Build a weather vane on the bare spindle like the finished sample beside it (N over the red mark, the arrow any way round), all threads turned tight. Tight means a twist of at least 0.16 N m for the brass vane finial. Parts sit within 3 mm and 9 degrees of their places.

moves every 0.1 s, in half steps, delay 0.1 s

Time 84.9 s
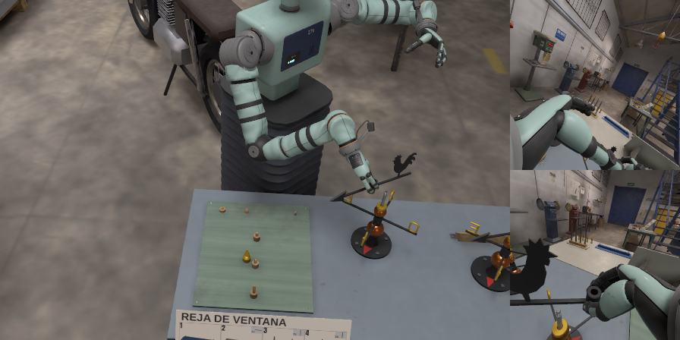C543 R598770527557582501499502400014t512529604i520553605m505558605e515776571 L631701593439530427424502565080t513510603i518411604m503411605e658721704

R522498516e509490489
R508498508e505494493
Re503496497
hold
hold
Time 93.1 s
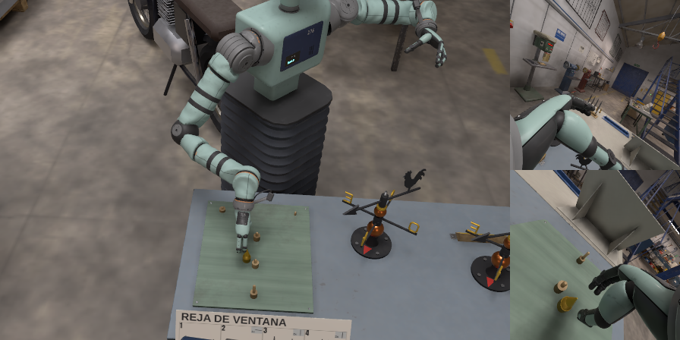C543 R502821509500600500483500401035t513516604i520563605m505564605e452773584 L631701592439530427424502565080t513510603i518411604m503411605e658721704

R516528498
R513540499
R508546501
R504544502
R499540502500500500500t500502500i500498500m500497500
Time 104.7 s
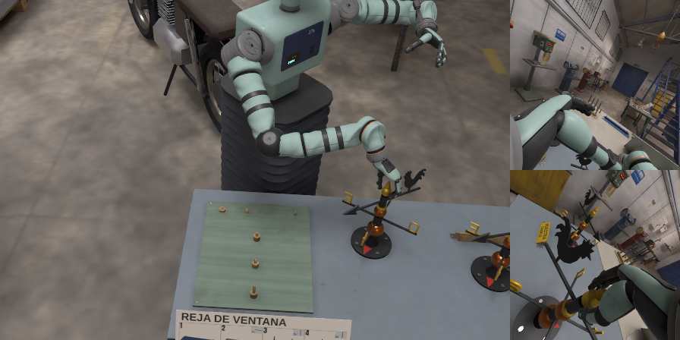C543 R609781531498600500577501436029t512518605i520560605m506560605e520751548 L631701593439530427424502565080t513510603i518411604m503411605e658721704

R497494497502404496500
R499494497502404496500
R501494498503404499500
R501494498503404499500
R500492500502404496500
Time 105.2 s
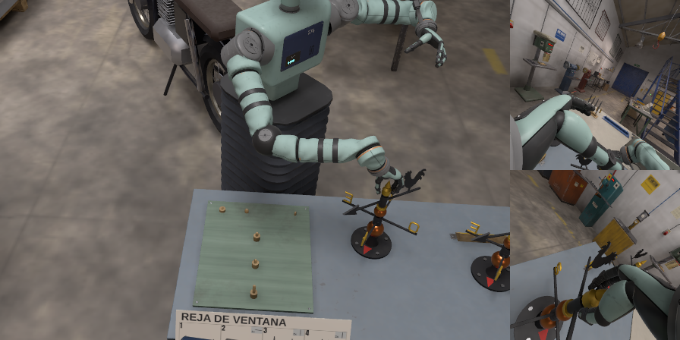C543 R609781531498600500597502523029t512518605i520560605m506560605e517745544 L631701593439530427424502565080t513510603i518411604m503411605e658721704

R499494502501408498500t500504500i500498500m500497500
R499494502501432498500t500506500i500496500m500495500
R499494502500460500500i500496500m500495500
R497496501499494502500t500501500m500499500
R497496503499526502500t500508498m499497499
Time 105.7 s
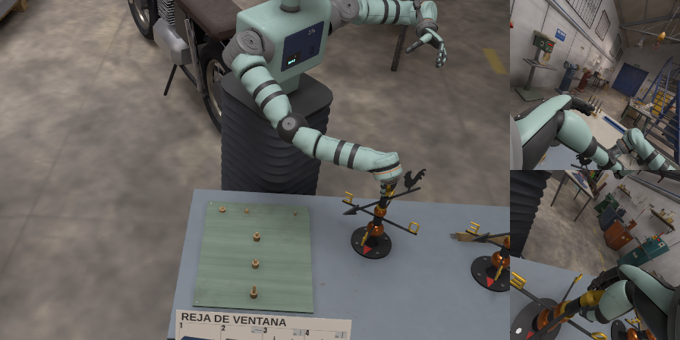C543 R610780531500600501566499575022t513521605i520557605m506556606e534737549 L632701593439530427424502565080t513510603i518411604m503411605e658721704

R496496500497560501500t501518494i499494498m499493497
R496498498498584499500t503525490i498491497m499489495
R497496501501594498500t503522492e431534488
R497496503501596498500t503522492i498489497m500489496
R499496502500596500500
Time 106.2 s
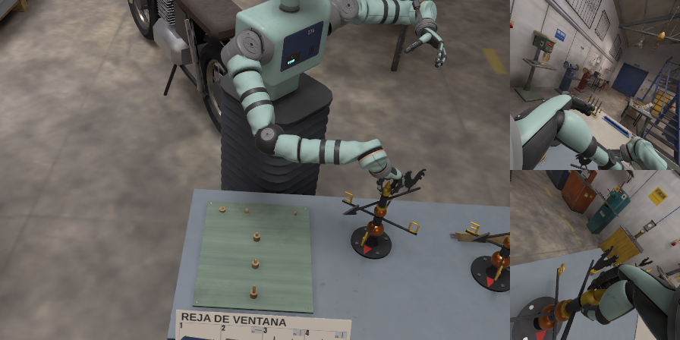C543 R609780530499600500599501516018t512525604i520556605m505555605e519744545 L631701593439530427424502565080t513510603i518411604m503411605e658721704

R499496502500596500500t503521493
R497496501500596500500t503520493i499490497m500490496e509516510
R497496501500596500500t503517495i499492498m500491497
R497496501497596501500t502515495i499494498m500492497
R497496501497596501500t502513497m500493498
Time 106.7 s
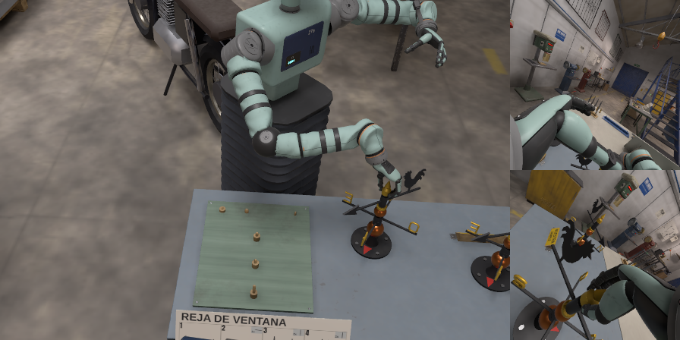C543 R609780530500600501572501431018t512524604i521556605m505555605e517748546 L631701593439530427424502565080t513510603i518411604m503411605e658721704

R497496501499598502500t502511497i498495499m500494498
R497496501499598502500
R497496501498596504500
R496496500498596504500t502511497
R496496498497596503500
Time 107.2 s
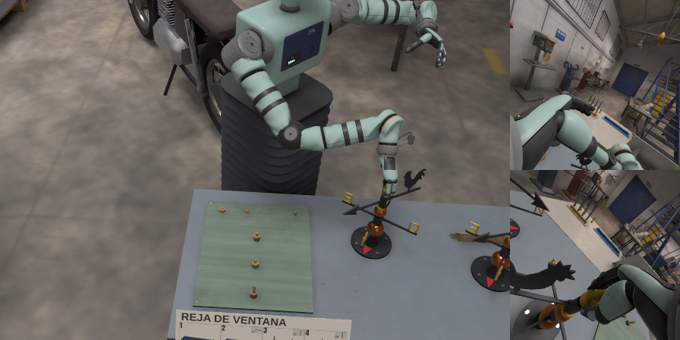C543 R610780530501600502488502401019t512523604i519556605m506555605e536752558 L631701593439530427424502565080t513510603i518411604m503411605e658721704

R496496500498592504500t502509498i500497499m500497499
R497496503498568504500t501504499i501500500m500499500
R497496503498542504500t501500500i500502500m500501500
R495496502499520502500t501499500i500502500m500502500
Rt502498500i499503500m500502500
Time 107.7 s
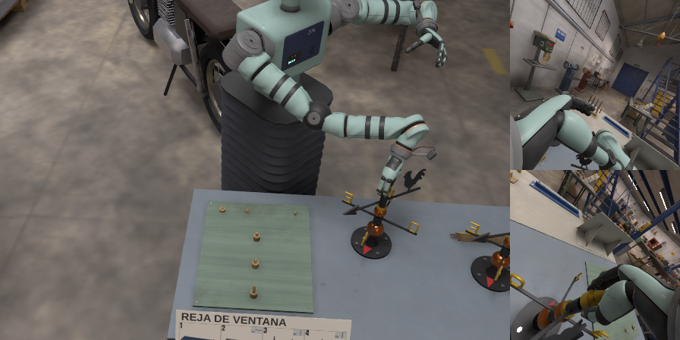C543 R610780530500600500431500428022t510521605i520556605m506556605e555743572 L632701593439530427424502565080t513510603i518411604m503411605e658721704

Rt501498500i500503500m500503500
R495496502500500500500t501497500m500503500
hold
R495498502500498500500m500502500
R495498502500486500500t501500500
R495496502500468500500i500501500
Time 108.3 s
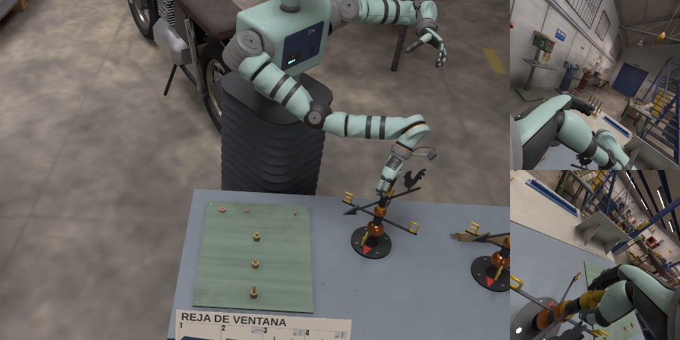C543 R609780530500600500431500428029t512518605i520559605m506559605e555743573 L632701593439530427424502565080t513510603i518411604m503411605e658721704

R496496500501440498500e446540462
R496496500501416498500
R493498501500404500500
R494500500502400501500
R498500499502400501500e416484427
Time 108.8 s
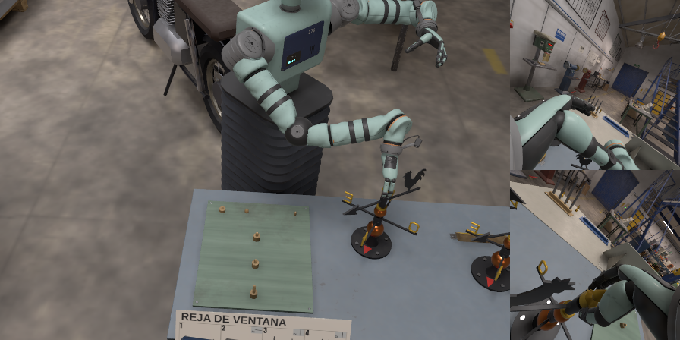C543 R609780531500600499486499401029t512518605i520560605m506560605e539753561 L631701593439530427424502565080t513510603i518411604m503411605e658721704

R498498499503402499500
R498496499503402499500
R498496499503400499500
R498494499503402499500
R498494499503402497500
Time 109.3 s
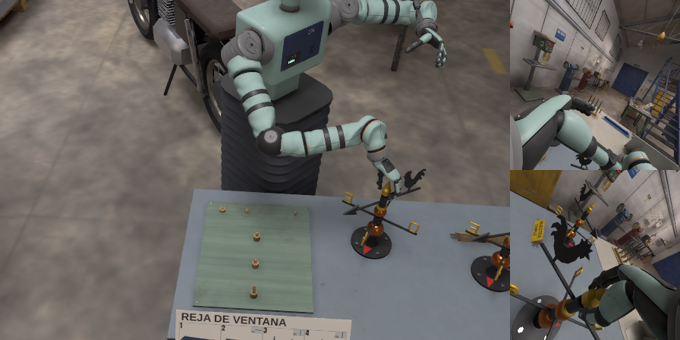C543 R609781531498600500573501431029t512518605i520560605m506560605e519748547 L631701593439530427424502565080t513510603i518411604m503411605e657721704

R498496499503402497500
R497494497502402496500
R499494497502402496500
R501494498503402499500
R500494500503402499500
